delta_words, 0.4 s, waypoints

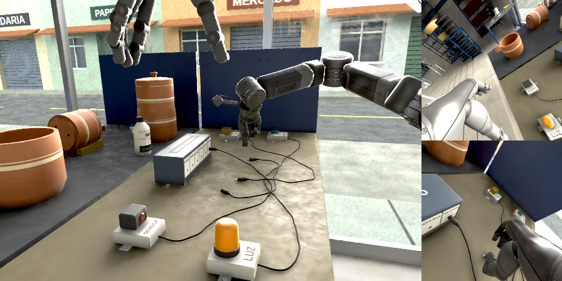R 109 294 1003, -1 100 1, 10 -1 100, 16, tips 17 25 106, 17 68 108, 6 44 74, -10 40 65, -21 39 59. L -45 -6 389, 0 100 0, 98 0 -22, 96, tips 15 12 123, 21 -106 124, 4 -106 125, -13 -107 122, -28 -104 102. Base. Camera 351, -1 26 96, 100 3 0

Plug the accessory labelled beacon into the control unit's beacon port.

R right 46 down 31 near 10 ccw 11 close 1t500500500i499500500m500500500r500500500l500500501 L down 1 B500500500
